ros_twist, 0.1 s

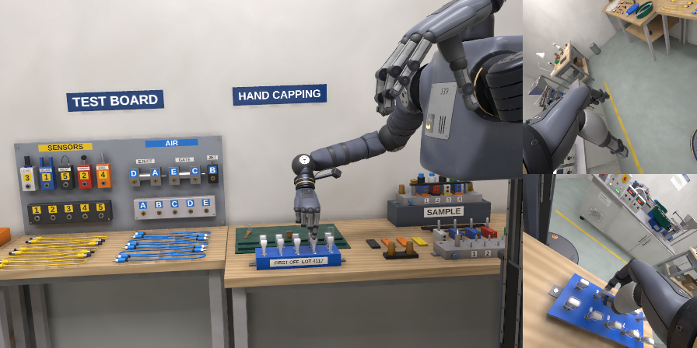R 339 -361 90, 0 4 -100, 3 100 4, 1, tips 15 34 124, 16 57 125, 7 45 63, -10 43 56, -22 42 51. L 292 365 485, 0 0 -100, -100 0 0, 96, tips 15 12 123, 21 -106 124, 4 -106 125, -13 -107 122, -28 -104 102. Base. Camera 539 986 505, -4 -99 -17, -100 4 -4

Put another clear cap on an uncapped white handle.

right_twist: {linear: {x: 0.000, y: 0.000, z: -0.025}, angular: {x: 0.00, y: 0.00, z: 0.00}}
right_gripper: {position: 0.000}
right_thumb: {thumb_x: 0.000, thumb_y: 0.000, thumb_z: 0.000}
right_index: {index_x: 0.000, index_y: 0.000, index_z: 0.000}
right_middle: {middle_x: 0.000, middle_y: 0.000, middle_z: 0.000}
right_ring: {ring_x: 0.000, ring_y: 0.000, ring_z: 0.000}
right_little: {little_x: 0.000, little_y: 0.000, little_z: 0.000}
left_twist: {linear: {x: 0.000, y: 0.000, z: 0.000}, angular: {x: 0.00, y: 0.00, z: 0.00}}
left_gripper: {position: 0.096}
left_thumb: {thumb_x: 0.000, thumb_y: 0.000, thumb_z: 0.000}
left_index: {index_x: 0.000, index_y: 0.000, index_z: 0.000}
left_middle: {middle_x: 0.000, middle_y: 0.000, middle_z: 0.000}
left_ring: {ring_x: 0.000, ring_y: 0.000, ring_z: 0.000}
left_little: {little_x: 0.000, little_y: 0.000, little_z: 0.000}
cmd_vel: {linear: {x: 0.000, y: 0.000}, angular: {z: 0.00}}
